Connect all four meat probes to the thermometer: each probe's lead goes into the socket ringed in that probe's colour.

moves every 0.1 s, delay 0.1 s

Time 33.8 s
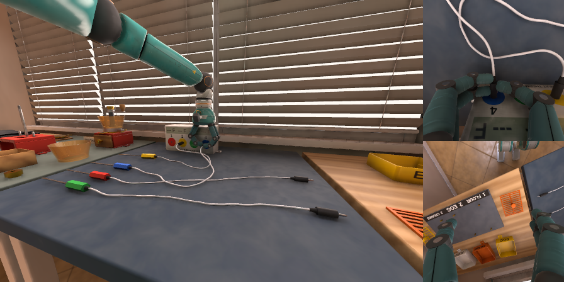C512 R595476263500600501420500560126t500425646i512574647m488574647e617431193 L493533382500600500406500533004t500512629i512492630m488489631e438450337 E537512

hold
L500499498
hold
Lt500484489m500515491
Lt500489493i500508495m500510494
L500499499t500500499i500497499m500500498
Lt500507500i500490500m500493499
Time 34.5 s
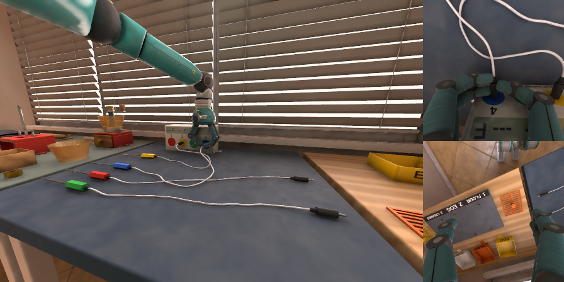C512 R595476263500600501420500560126t500425646i512574647m488574647e617431192 L492532382500600500406500533005t500512629i512492630m488489631e437450337 E537512

L500499499t500508501i500489500m500492500
Lt500508501m500492500
L500499500t500503501i500496501m500496501
L499495497m500499500
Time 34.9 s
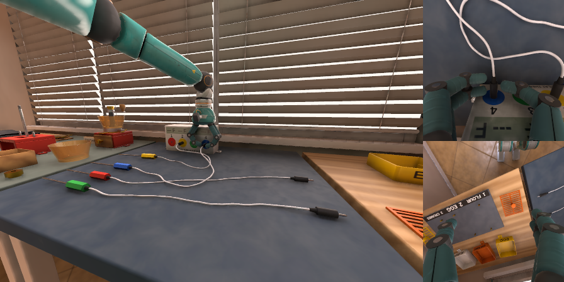C512 R595476263500600501420500560126t500425646i512574647m488574647e617431193 L493532382500600500406500533021t500520629i512482630m488482630e437450337 E537512

L498489494500501500500e495491497
L499481490500502500500
L502477487500503500500
L509481483500508500500
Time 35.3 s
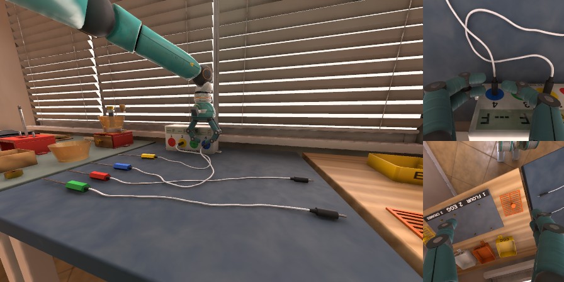C512 R595476263500600501420500560126t500425646i512574647m488574647e617431192 L492526378501600500406501535023t500520630i512480631m488481631e435447336 E537512

L518487481500514500500
L523493480500517501500
L526497480500518500500
L527499480499519500500
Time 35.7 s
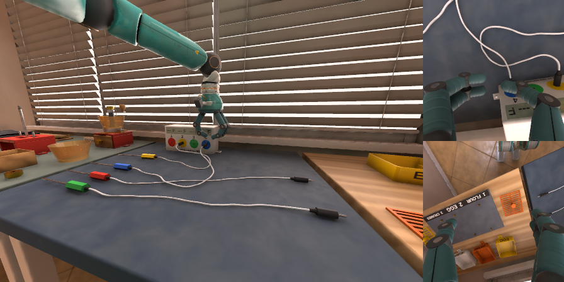C512 R595476263500600501420500560126t500425646i512574647m488574647e617431192 L499522371500600500414500551023t500520630i512480631m488481631e436444335 E537512

L526499480499519500500
L525500480500519500500e518496501
L526500480500519500500
L526500480500519500500
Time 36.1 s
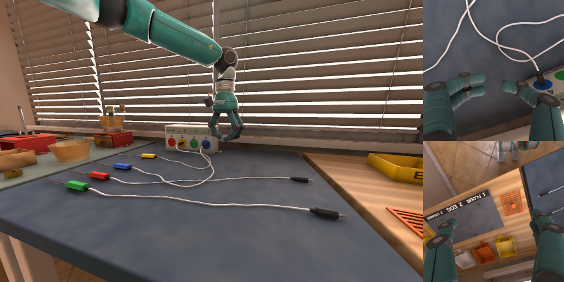C512 R595476263500600501420500560126t500425646i512574647m488574647e617431192 L511521362500600500434500575023t500520630i512480631m488481631e443443336 E537512

L526501481500518500500
L526502480500518500500
L526503480499518499500
L526504480499519499500
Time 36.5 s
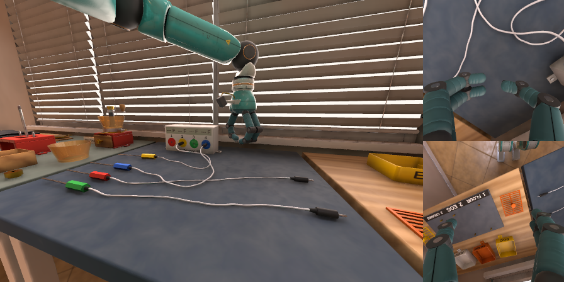C512 R595476263500600501420500560126t500425646i512574647m488574647e617431192 L523522353499600500458500591023t500520630i512480631m488481631e452443336 E537512

L526506479500519500500
L526508479500518500500
L527509478500518500500
L527510478500519499500e526503496
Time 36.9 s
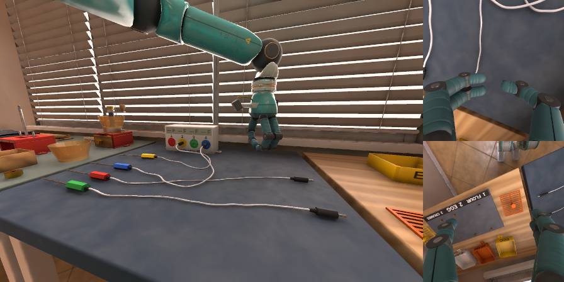C512 R595476263500600501420500560126t500425646i512574647m488574647e617431193 L534525344499600500484500599023t500520630i512480631m488481631e461445336 E537512

L526512478500519499500
L524513479500517500500
L523514480500516500500
L520512484500513500500
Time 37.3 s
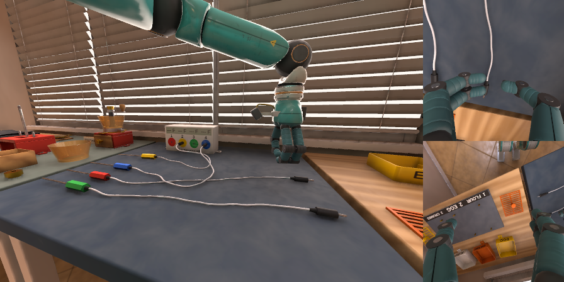C512 R595476263500600501420500560126t500425646i512574647m488574647e617431193 L545530334499600500511500599023t500520630i512480631m488481631e473448334 E537512

L515510487500510500500
L510507491500507499500
L506504495500504499500
L503503497500502500500
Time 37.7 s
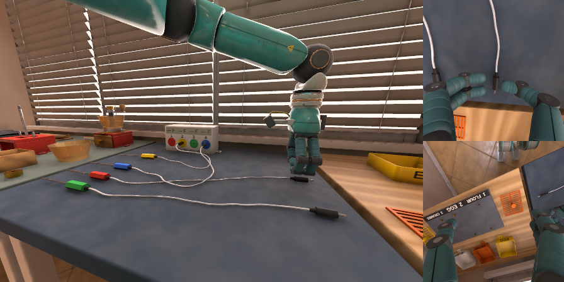C512 R595476263500600501420500560126t500425646i512574647m488574647e617431193 L551534329500600500525500597023t500520630i512480631m488481631e480451332 E537512

L502502498500501500500
hold
hold
hold
L501505502
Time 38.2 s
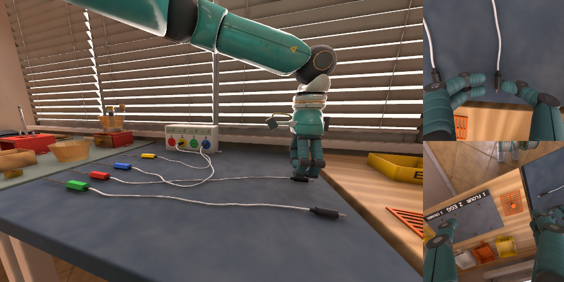C512 R595476263500600501420500560126t500425646i512574647m488574647e617431193 L552534329500600500526500596023t500520630i512480631m488481631e481452332 E537512

L502510504500499500500
L501512504500498500500
L501510502
L501509501
